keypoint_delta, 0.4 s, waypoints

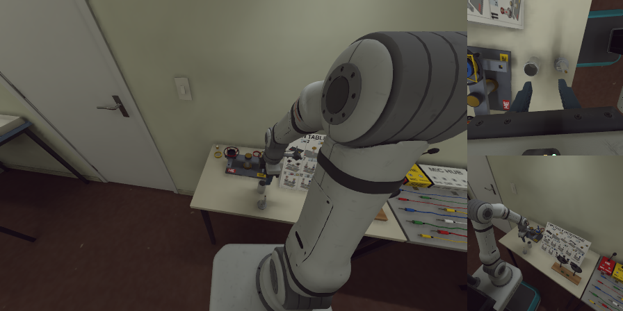R 145 564 410, 0 100 1, 2 1 -100, 44. Base. Camera 739, 0 72 69, 100 0 0

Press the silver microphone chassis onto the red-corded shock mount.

R493538453505500497495499497 B500500500
